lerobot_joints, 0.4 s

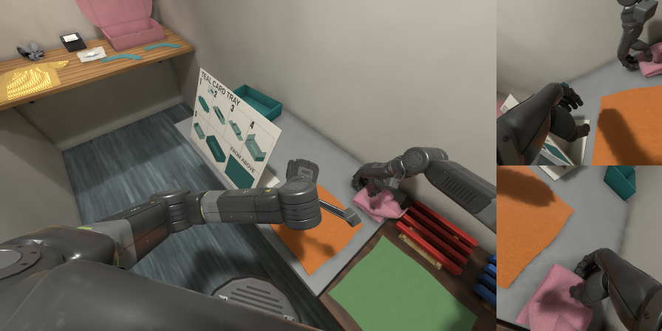R joints 60 46 -76 71 84 -55 -31, 520 -294 823, -14 -20 -97, 61 75 -24, 26, tips 15 26 124, 21 67 126, 4 67 126, -12 67 121, -27 69 109. L joints 40 7 -70 116 -9 -101 60, 402 -55 953, 28 4 -96, -95 15 -27, 40, tips 15 -19 124, 21 -74 125, 4 -75 125, -13 -75 121, -27 -76 109. Torso joints 359. Base. Head 14 52. Camera 68 16 1443, 59 15 -79, 24 -97 0
{"right_j1.pos": 59.7, "right_j2.pos": 46.2, "right_j3.pos": -75.9, "right_j4.pos": 71.4, "right_j5.pos": 83.9, "right_j6.pos": -54.7, "right_j7.pos": -31.5, "right_grip.pos": 27, "right_thumb_x.pos": 15.4, "right_thumb_y.pos": 26.0, "right_thumb_z.pos": 124.2, "right_index_x.pos": 21.4, "right_index_y.pos": 67.0, "right_index_z.pos": 125.5, "right_middle_x.pos": 4.1, "right_middle_y.pos": 67.1, "right_middle_z.pos": 125.7, "right_ring_x.pos": -12.3, "right_ring_y.pos": 67.4, "right_ring_z.pos": 121.4, "right_little_x.pos": -27.3, "right_little_y.pos": 69.2, "right_little_z.pos": 109.2, "left_j1.pos": 40.4, "left_j2.pos": 7.4, "left_j3.pos": -70.4, "left_j4.pos": 115.7, "left_j5.pos": -8.8, "left_j6.pos": -101.1, "left_j7.pos": 59.6, "left_grip.pos": 41, "left_thumb_x.pos": 14.8, "left_thumb_y.pos": -19.5, "left_thumb_z.pos": 124.3, "left_index_x.pos": 21.0, "left_index_y.pos": -73.9, "left_index_z.pos": 125.4, "left_middle_x.pos": 4.0, "left_middle_y.pos": -74.7, "left_middle_z.pos": 125.4, "left_ring_x.pos": -12.7, "left_ring_y.pos": -75.2, "left_ring_z.pos": 121.4, "left_little_x.pos": -27.4, "left_little_y.pos": -76.4, "left_little_z.pos": 109.0, "t1.pos": 358.5, "forward.pos": 0.0, "left.pos": 0.0, "turn_left.pos": 0.0, "pan.pos": 14.1, "tilt.pos": 52.1}

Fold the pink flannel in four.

{"right_j1.pos": 59.8, "right_j2.pos": 45.7, "right_j3.pos": -75.9, "right_j4.pos": 71.0, "right_j5.pos": 83.7, "right_j6.pos": -54.7, "right_j7.pos": -31.4, "right_grip.pos": 0, "right_thumb_x.pos": 18.4, "right_thumb_y.pos": 61.0, "right_thumb_z.pos": 110.3, "right_index_x.pos": 20.6, "right_index_y.pos": 47.2, "right_index_z.pos": 119.4, "right_middle_x.pos": 4.1, "right_middle_y.pos": 55.8, "right_middle_z.pos": 121.8, "right_ring_x.pos": -12.3, "right_ring_y.pos": 60.6, "right_ring_z.pos": 121.4, "right_little_x.pos": -27.4, "right_little_y.pos": 62.1, "right_little_z.pos": 109.2, "left_j1.pos": 40.4, "left_j2.pos": 7.4, "left_j3.pos": -70.4, "left_j4.pos": 115.7, "left_j5.pos": -8.7, "left_j6.pos": -101.1, "left_j7.pos": 59.6, "left_grip.pos": 41, "left_thumb_x.pos": 15.0, "left_thumb_y.pos": -19.9, "left_thumb_z.pos": 124.3, "left_index_x.pos": 21.0, "left_index_y.pos": -74.0, "left_index_z.pos": 125.4, "left_middle_x.pos": 4.0, "left_middle_y.pos": -74.3, "left_middle_z.pos": 125.3, "left_ring_x.pos": -12.6, "left_ring_y.pos": -75.3, "left_ring_z.pos": 121.4, "left_little_x.pos": -27.4, "left_little_y.pos": -76.5, "left_little_z.pos": 109.0, "t1.pos": 358.5, "forward.pos": -0.2, "left.pos": -0.1, "turn_left.pos": 0.0, "pan.pos": 14.1, "tilt.pos": 52.1}
